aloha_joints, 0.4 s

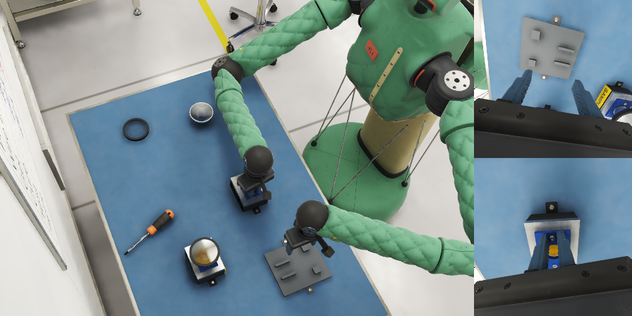R joints 64 9 -63 96 -115 113 162, 718 158 77, 0 0 -100, 100 7 0, 15. L joints 86 66 -78 110 91 -98 -52, 715 414 172, 0 0 -100, 100 -9 0, 67. Torso joints 581. Base. Camera 1253 829 1766, -28 -41 -87, -87 49 5
[1.498, 1.159, -1.369, 1.922, 1.582, -1.703, -0.904, 0.61, 1.122, 0.150, -1.101, 1.674, -2.013, 1.966, 2.824, 0.14, 0.581, 0.000, 0.000, 0.000]

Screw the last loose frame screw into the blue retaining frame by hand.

[1.498, 1.159, -1.369, 1.922, 1.582, -1.703, -0.905, 0.61, 1.144, 0.160, -1.128, 1.677, -1.995, 1.942, 2.650, 0.21, 0.581, 0.000, 0.000, 0.000]
